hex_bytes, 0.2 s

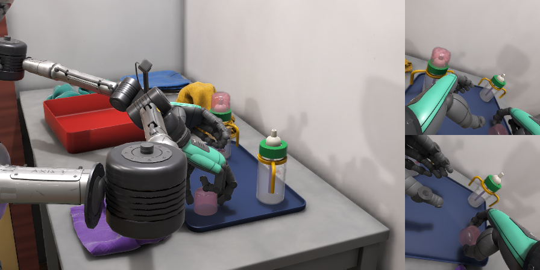R 9 499 899, 0 100 0, 99 0 13, 44, tips 15 17 124, 24 76 125, 7 76 125, -10 40 66, -21 39 60. L 13 432 1027, 48 44 -76, -85 0 -53, 73, tips 15 -2 124, 21 -91 126, 4 -91 125, -12 -91 122, -28 -92 108. Base. Camera 530, 0 38 93, 100 -1 0

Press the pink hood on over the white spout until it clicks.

80180380680180081DB858017F98018007DA8018007EF8008008008008008008008008008008008008003BE800800800800800800800800800800800800800800800800800800
